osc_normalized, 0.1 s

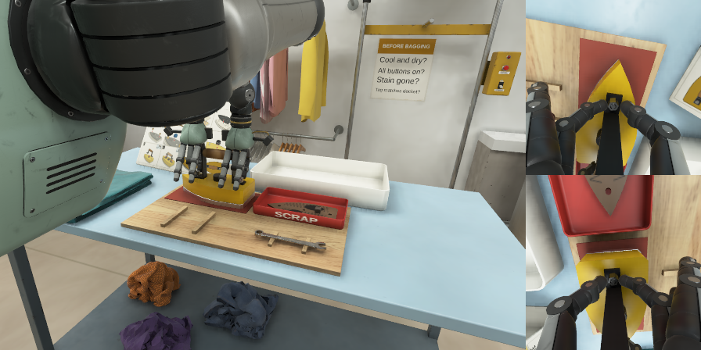R 620 -93 96, -1 -1 -100, -100 3 1, 15, tips 0 -18 145, 23 90 139, 0 15 146, -23 86 142. L 623 53 96, 1 -1 -100, 100 7 0, 17, tips 0 19 145, 23 -89 140, 0 -16 146, -23 -88 140. Base. Camera -168 -405 417, 89 28 -35, 31 -95 3

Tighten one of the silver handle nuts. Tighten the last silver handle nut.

[0.003, -0.001, 0.001, 0.000, 0.000, 0.161, 0.80, 0.000, 0.017, 0.004, 0.000, 0.040, -0.032, 0.000, -0.013, 0.005, 0.000, 0.049, -0.041, 0.000, 0.000, 0.000, 0.000, 0.001, 0.161, 0.80, 0.000, -0.015, 0.000, 0.000, -0.038, -0.031, 0.000, 0.013, 0.006, 0.000, -0.037, -0.031, 0.000, 0.000, 0.000]
